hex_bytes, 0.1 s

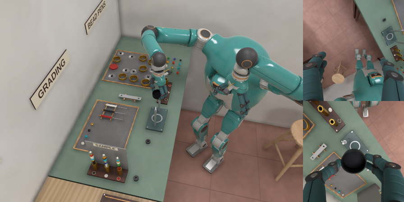R 48 996 929, 1 100 0, 64 0 -77, 52, tips 0 -35 145, 12 34 147, -12 34 146. L 335 778 678, 0 100 0, -65 0 76, 126, tips 0 75 145, 12 -74 147, -12 -74 147. Base. Camera 1222, 1 75 66, 100 -2 0

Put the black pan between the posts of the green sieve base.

7FA816802800800800B40800800800800800800800800800800800800800800800000800800800800800800800800800800800800
